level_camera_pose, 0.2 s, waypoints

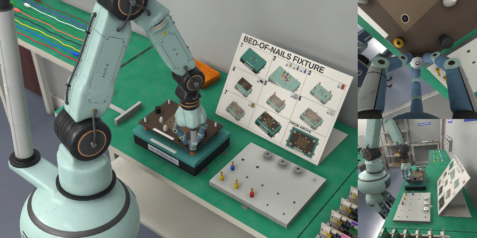R -20 1173 1294, 0 100 0, 94 0 -35, 21, tips 0 -18 146, 15 11 146, -17 6 146. Base. Camera 2081, -3 64 77, 100 5 0
R495793573500600500594500465021t500500500i500500500m500500500 B500500500

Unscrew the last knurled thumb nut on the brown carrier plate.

R495793573500600500599500517006t500511495i485489491m518494491
